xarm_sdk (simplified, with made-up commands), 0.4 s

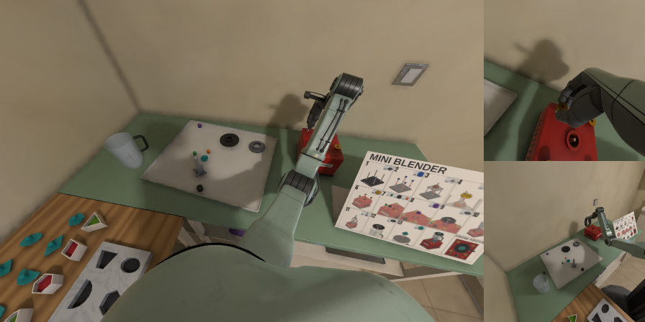R 489 -616 172, 8 7 -99, 64 -76 0, 18, tips 19 38 149, 30 74 150, 8 75 150, -13 51 67. Base. Head -29 49. Camera 98 -37 625, 57 -31 -76, -48 -88 0
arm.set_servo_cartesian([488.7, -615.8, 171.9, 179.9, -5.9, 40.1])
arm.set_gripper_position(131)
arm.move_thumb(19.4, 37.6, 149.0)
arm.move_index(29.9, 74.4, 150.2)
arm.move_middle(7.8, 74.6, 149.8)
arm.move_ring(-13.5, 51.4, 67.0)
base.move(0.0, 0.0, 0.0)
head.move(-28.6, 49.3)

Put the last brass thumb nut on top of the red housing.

arm.set_servo_cartesian([489.2, -616.2, 155.6, 179.8, -5.9, 40.1])
arm.set_gripper_position(21)
arm.move_thumb(20.7, 53.6, 144.3)
arm.move_index(29.6, 67.3, 148.0)
arm.move_middle(7.3, 66.7, 147.1)
arm.move_ring(-13.4, 50.5, 67.6)
